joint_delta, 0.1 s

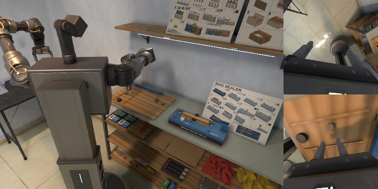R joints 89 28 -111 81 -69 3 89, 576 -258 68, 0 0 -100, 82 -57 0, 37. L joints 136 37 -135 93 -75 34 136, 534 381 358, 0 0 -100, 0 -100 0, 110. Torso joints 806. Base. Camera -819 -331 864, 86 -2 -52, -3 -100 -1

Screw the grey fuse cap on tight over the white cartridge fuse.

R495446490418507528428500 L500500501501500500501500 B500500500
